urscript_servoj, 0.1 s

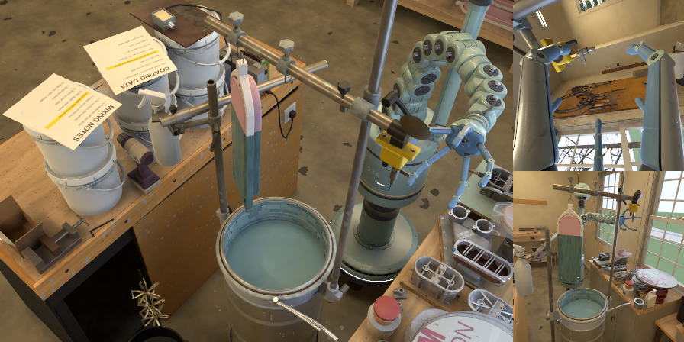R joints -50 4 -3 20 -95 17 -10, 596 327 600, 99 5 11, -1 93 -36, 166, tips 0 -88 191, 84 -27 191, 53 72 192, -53 72 192, -84 -27 191. Torso joints 120. Camera 1443 519 1525, -49 -42 -76, -64 77 -2
servoj([-0.8805, 0.0739, -0.0604, 0.3540, -1.6598, 0.2886, -0.1804])
rq_move(23)
set_thumb([0.000, -0.088, 0.191])
set_index([0.084, -0.027, 0.191])
set_middle([0.053, 0.072, 0.192])
set_ring([-0.053, 0.072, 0.192])
set_little([-0.084, -0.027, 0.191])
set_torso([0.120])

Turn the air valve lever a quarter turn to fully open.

servoj([-0.8550, 0.0802, -0.0500, 0.3429, -1.6607, 0.2599, -0.3271])
set_index([0.085, -0.028, 0.191])
set_middle([0.052, 0.073, 0.192])
set_ring([-0.053, 0.073, 0.191])
set_little([-0.085, -0.027, 0.191])
